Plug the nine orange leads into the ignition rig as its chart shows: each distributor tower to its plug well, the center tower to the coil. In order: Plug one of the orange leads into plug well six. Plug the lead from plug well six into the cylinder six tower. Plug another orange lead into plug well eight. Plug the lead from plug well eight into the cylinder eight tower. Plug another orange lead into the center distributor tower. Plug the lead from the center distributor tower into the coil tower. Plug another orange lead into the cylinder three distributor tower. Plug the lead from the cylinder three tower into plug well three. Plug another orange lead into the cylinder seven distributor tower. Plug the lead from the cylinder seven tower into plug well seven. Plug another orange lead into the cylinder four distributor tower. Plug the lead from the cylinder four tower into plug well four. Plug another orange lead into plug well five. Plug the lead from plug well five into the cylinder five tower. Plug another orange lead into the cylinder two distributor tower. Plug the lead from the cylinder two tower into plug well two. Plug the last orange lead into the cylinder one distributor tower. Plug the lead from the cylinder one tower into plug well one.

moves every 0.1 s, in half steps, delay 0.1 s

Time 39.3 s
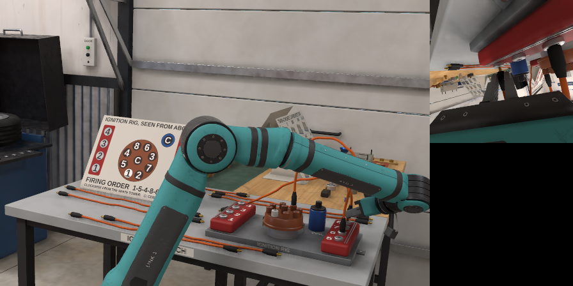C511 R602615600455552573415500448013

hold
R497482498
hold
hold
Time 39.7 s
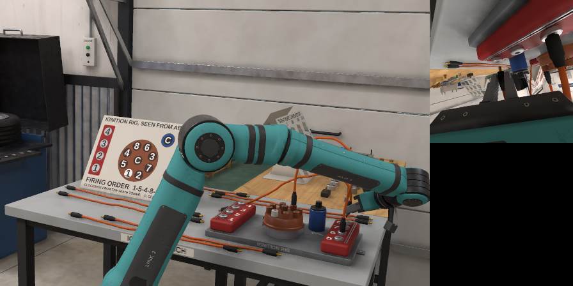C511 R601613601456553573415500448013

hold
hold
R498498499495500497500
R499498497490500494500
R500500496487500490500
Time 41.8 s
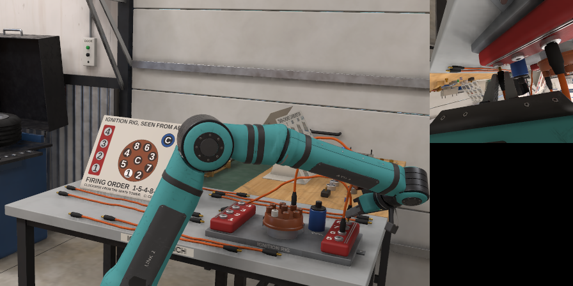C511 R602616600458559569415500448013

R496470500
hold
R496482500
hold
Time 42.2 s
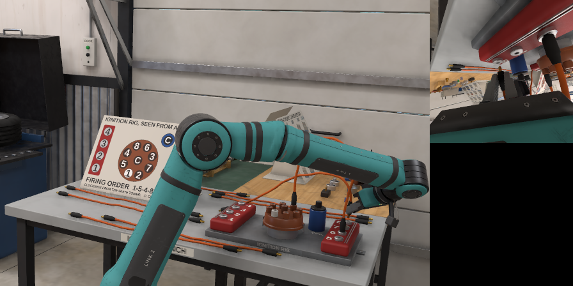C511 R602612600459560568415500448013

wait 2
R498498499
R498502499
R498508499
R497516498
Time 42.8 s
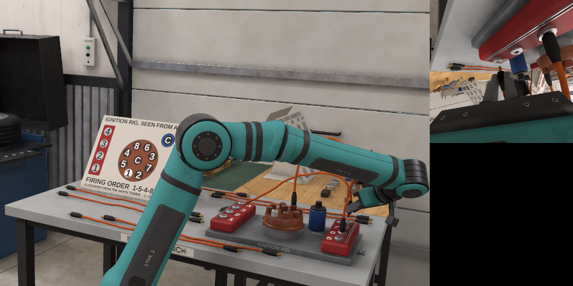C511 R602613600458560568415500448013

R497522498
R497526498
R497528501
R497526501
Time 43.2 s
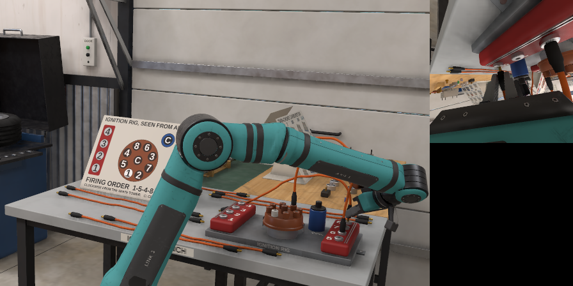C511 R602616600458559569415500448013

R497528501
R497530501
hold
hold
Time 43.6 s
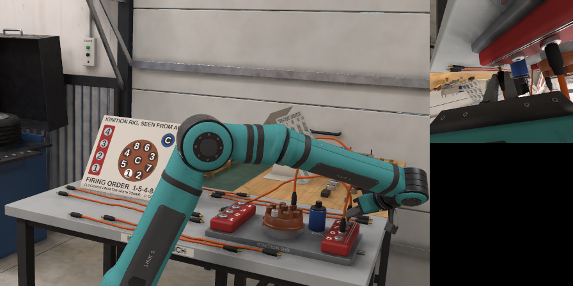C511 R602616600458557571414501448013

R496522502
R496514502
R496500502
R496486502
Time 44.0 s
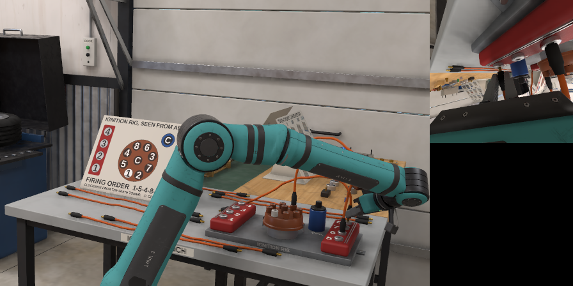C511 R602616600458558570415500448013

R497478501
R496470500
hold
hold
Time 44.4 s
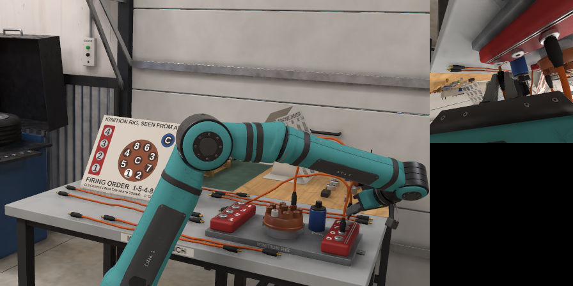C511 R602613600459560568415500448013

hold
R498494499
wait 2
R496498502
R494502506498500499500
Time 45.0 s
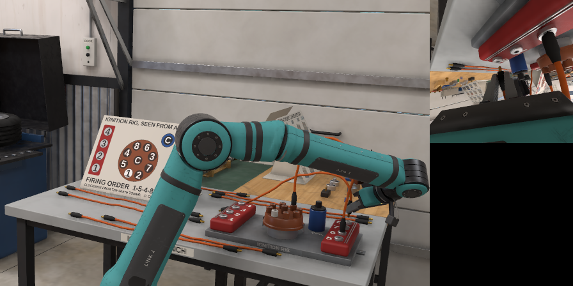C511 R602612600458560568415500448013

R492508505
R492514505497500498500
R495520501
R497526501
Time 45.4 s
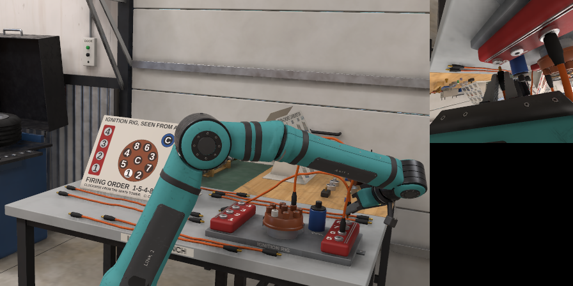C511 R601614601459561567415500448013

R497528501
R498528499
R497530501
R497532501
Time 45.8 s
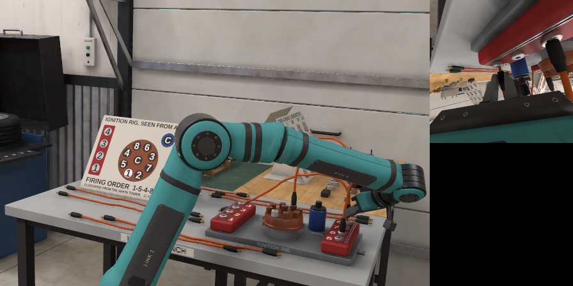C511 R601615601459559569414501448013

hold
hold
R499524502
R498516503
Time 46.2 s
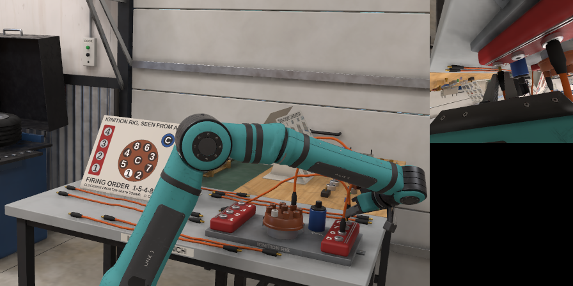C511 R601615601458558570415501448013

R496502502
R496490502
R497480501
R497474501
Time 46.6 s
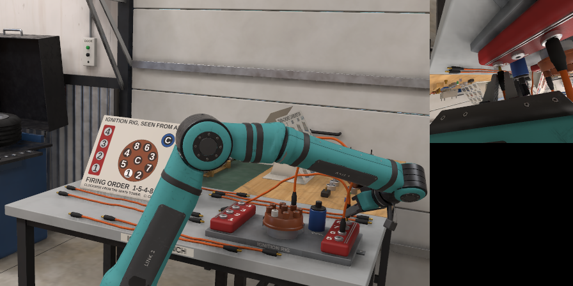C511 R601615601458561567415499448013

hold
hold
hold
hold
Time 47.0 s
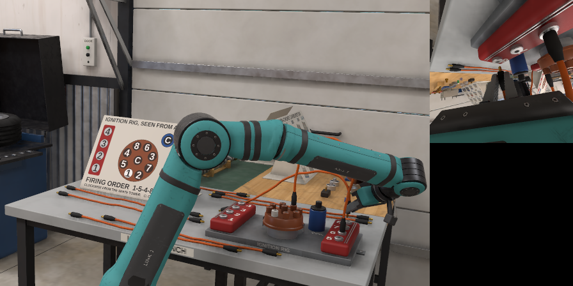C511 R601613601459562567415500448013

R499496497497500498500
R502500497493500496500
R504506498491500495500
R503514499493500496500
R501520498
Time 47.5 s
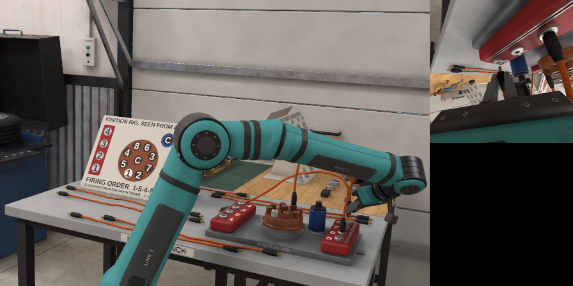C511 R602614601460565565415500448013

R498526499
R497528498
R497526498
R498524499498500499500
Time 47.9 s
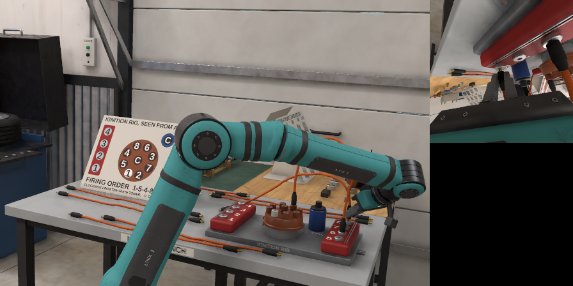C511 R602617601461565565415500448013

R498518499
hold
hold
R496502500497500498508
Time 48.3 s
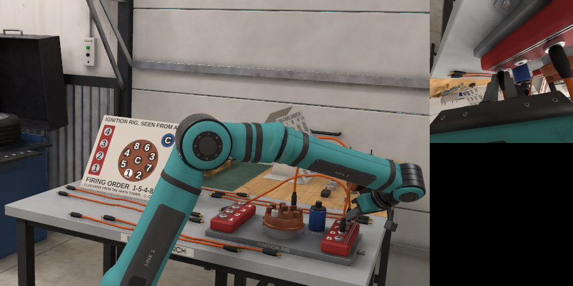C511 R602618601460565565415500448013

R494496499497500498510
R493494500
R494486499
R501480494499502497500
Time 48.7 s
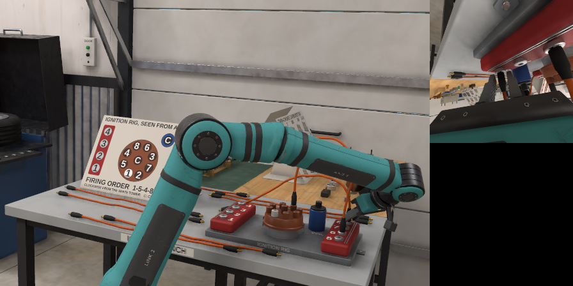C511 R602618601461566564415500448023

R513472487498504496500
R531452484494512494500
R550430486489520491500
R570408499480532486500
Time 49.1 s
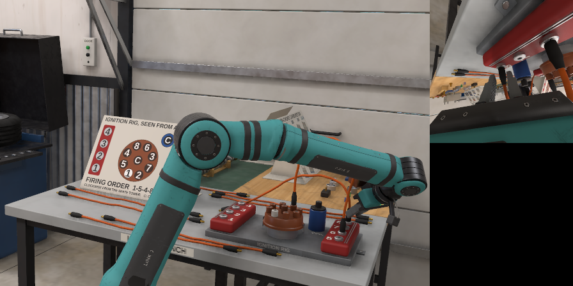C511 R605613599465568564412501452023

R582394513474544481506
R581390534468556480500
R570390550464564478500
R549398566462570481500
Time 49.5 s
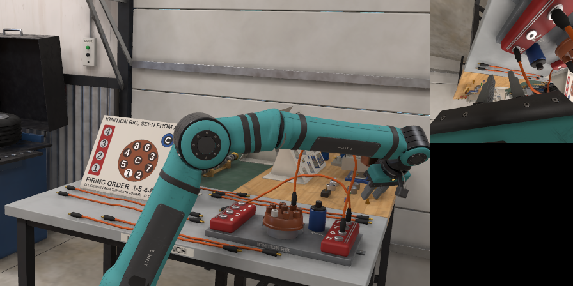C511 R618598602487580558403503475029

R524408576461572482500
R494420584464574486500
R468430588465574489500
R440442587468574491500
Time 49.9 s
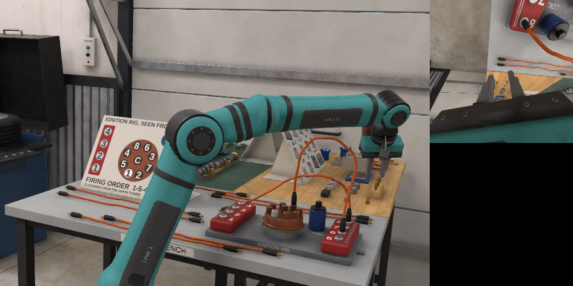C511 R620585614512591540401508511029

R419454586469572493500
R403468582472572496500
R392478577475572499500
R382492570477572501500
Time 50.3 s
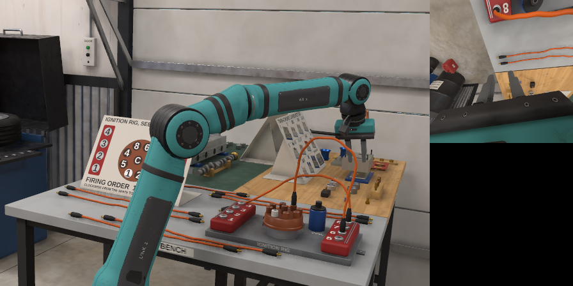C511 R607580627525595518412515546029

R373504564479572502500
R366516555479574504500
R361524550481574505500
R358534545483576508500
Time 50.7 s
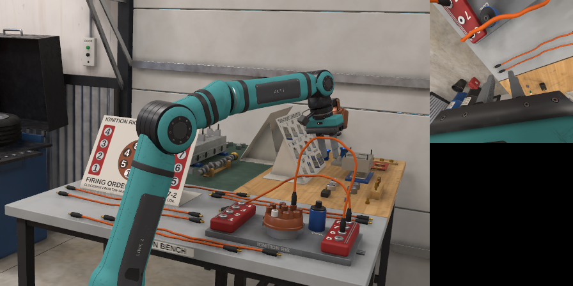C511 R588582636527596497435520573029

R357540545484576510500
R353544542486578512500
R352546543487578514500
R352550544488578516500
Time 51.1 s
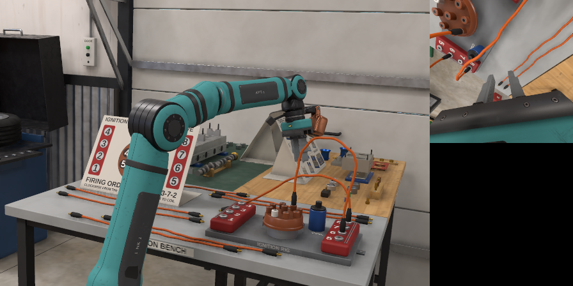C511 R566589643517597481468524592029

R351550544490578518500
R351554546491578519500
R352556546493578519500
R352560548495578518500
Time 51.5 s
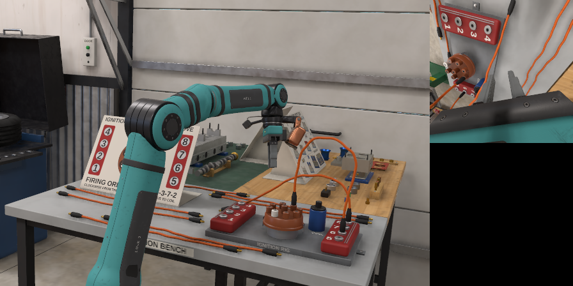C511 R544597650499596473505527596029

R354564546499576518500
R365564541501570518500
R381562534502562516500
R409552525503548514500
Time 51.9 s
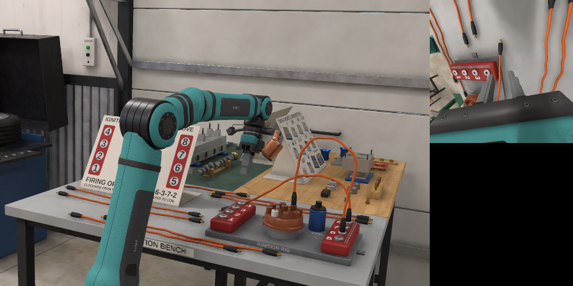C511 R523607657482595475538530588029

R435540517502534510500
R463524510
hold
hold
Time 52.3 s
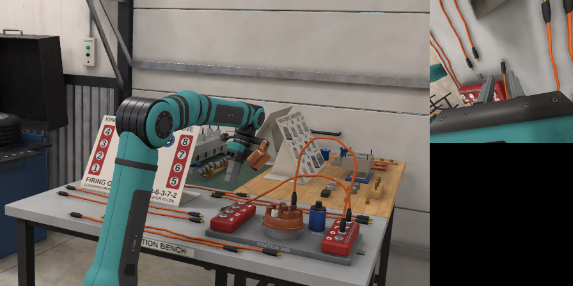C511 R515612659475594479549531581029

hold
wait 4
R501500497
hold
hold
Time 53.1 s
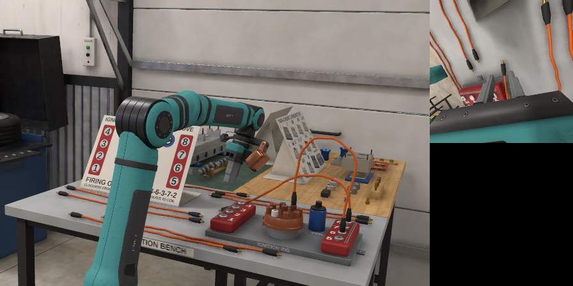C511 R515612659474594479549531581029

hold
hold
R498510492505500497494
R496528486509500492500
R493554474516500488500
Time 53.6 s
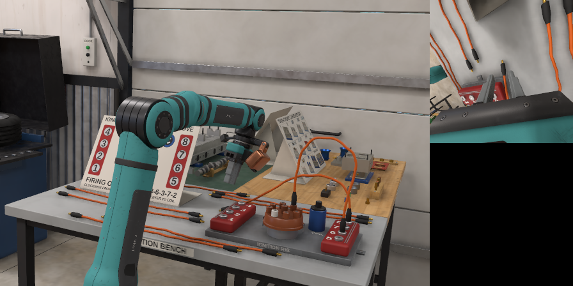C511 R515613659475595480549530582023

R491576466521498485500
R488590468519498486500
R487590475514498489500
R488574484
